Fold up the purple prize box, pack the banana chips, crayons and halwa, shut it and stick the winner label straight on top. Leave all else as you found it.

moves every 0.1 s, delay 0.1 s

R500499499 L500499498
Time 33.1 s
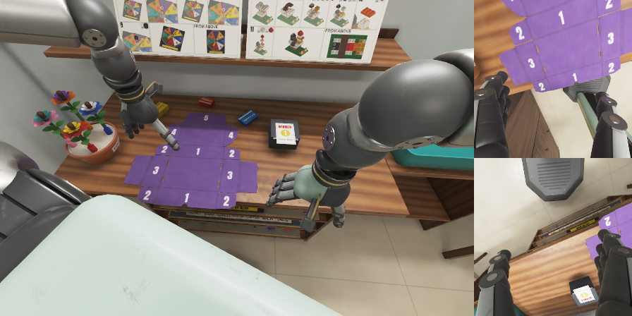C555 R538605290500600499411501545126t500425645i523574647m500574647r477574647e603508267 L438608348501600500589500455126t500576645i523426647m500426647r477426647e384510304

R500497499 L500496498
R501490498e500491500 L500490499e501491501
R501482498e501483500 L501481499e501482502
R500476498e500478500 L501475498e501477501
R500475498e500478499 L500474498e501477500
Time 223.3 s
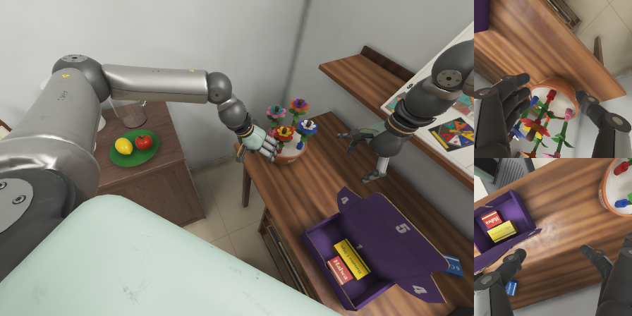C555 R591620328490599498497502600082t500449645i523602630m500549647r477602630e618525261 L523640357545589509422534552069t500544645i523458646m500458647r477458647e418559342

R541526485498517489500e505513499
R540526483498516488500e505512498
R540526481499515488500e505512498
R537526480499513488500
R537527477499512487500
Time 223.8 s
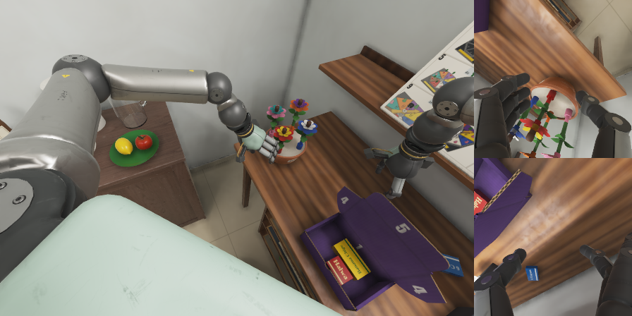C555 R614635319510599494529503596082t500449645i523602630m500549647r477602630e622531259 L523640357545589509422534552069t500544645i523458646m500458647r477458647e418559342

R536526475500510487500
R535525474500508487500
R534526471499506486500
R532525470498504485500
R530524467497501485500
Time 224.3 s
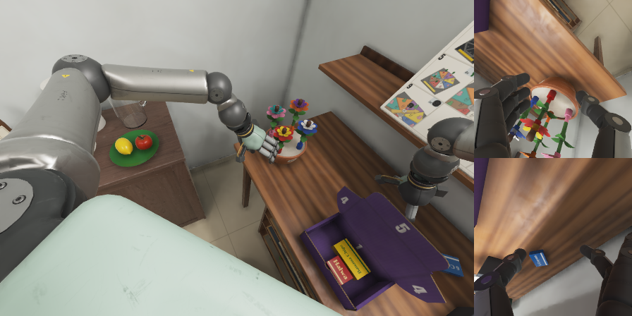C555 R634649305533594488544496590082t500449645i523602630m500549647r477602630e626539256 L523640357545589509422534552069t500544645i523458646m500458647r477458647e418559342

R528524465496499485500
R527523463495496485500
R526523463493494486500
R527525463492494487500e503526497
R528525467493494489500e504531492
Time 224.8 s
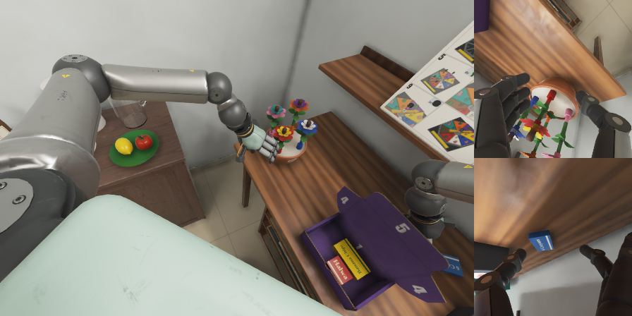C555 R652664284559579482536495593082t500449645i523602630m500549647r477602630e628551254 L523640357545589509422534552069t500544645i523458646m500458647r477458647e418559342

R520517478495496494500
R507505491498498498500
R500499499
hold
hold
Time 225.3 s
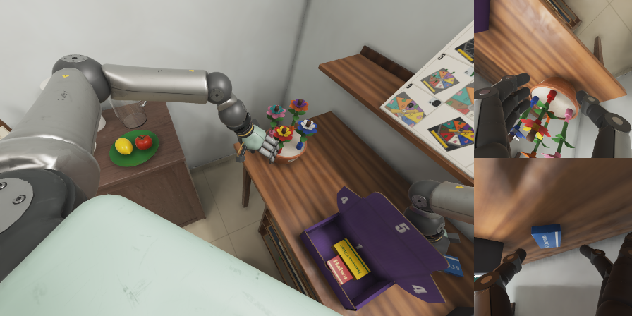C555 R657668278564574481531497595082t500449645i523601630m500549647r477602630e628556252 L523640357545589509422534552069t500544645i523458646m500458647r477458647e418559342

hold
hold
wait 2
R509504493t500501500m500499500r500501499e504508491
R520509487500501500500t500504500i500499500m500493500r500499500e509513481
R524512483500502500500t500501500i500501499m500499500r500501499e509517478
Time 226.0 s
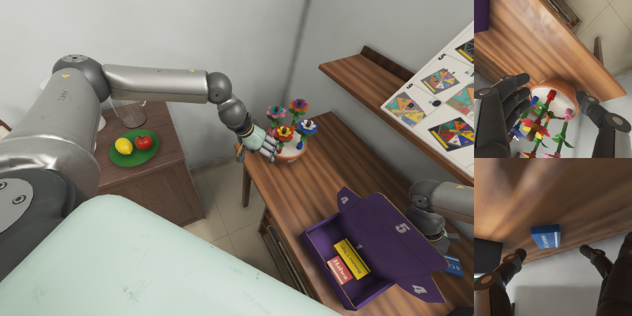C555 R658669277564574481532497595081t500449645i523601630m500549647r477602630e629557250 L523640357545589509422534552069t500544645i523458646m500458647r477458647e418559342

R524512485i500502498r500503498e508517478
R519513488500501500500i500503498m500503500e505516483
R513513492i500504496r500502498e501513492
R508514496i500503498r500501499e499514495
R505514498e498515496
